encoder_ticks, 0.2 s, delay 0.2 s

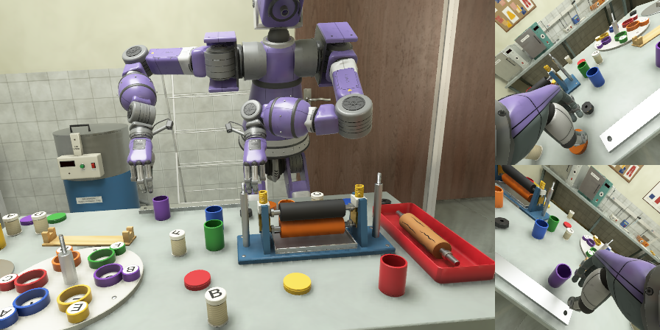R joints 98 117 -113 130 47 -24 32, 282 -418 886, 1 -1 -100, 100 6 1, 28, tips 15 25 124, 24 68 125, 6 67 125, -10 40 66. L joints 83 0 -103 119 23 -110 109, 297 -118 869, 0 2 -100, -100 9 0, 27, tips 15 -26 124, 24 -68 125, 6 -68 125, -10 -40 66. Torso joints 455. Base. Camera 1190 -167 1190, -96 4 -28, 6 100 -5
3167,3379,762,3528,2586,1779,2410,28,15,25,124,24,68,125,6,67,125,-10,40,66,2992,2043,873,3397,2309,801,3286,27,15,-26,124,24,-68,125,6,-68,125,-10,-40,66,455,0,0,2048

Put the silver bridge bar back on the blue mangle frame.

3234,3374,624,3449,2503,1846,2458,28,15,25,124,24,69,125,6,67,125,-10,40,66,2844,1981,892,3320,2180,743,3259,27,15,-25,124,24,-68,125,6,-68,125,-10,-40,65,455,0,0,2048
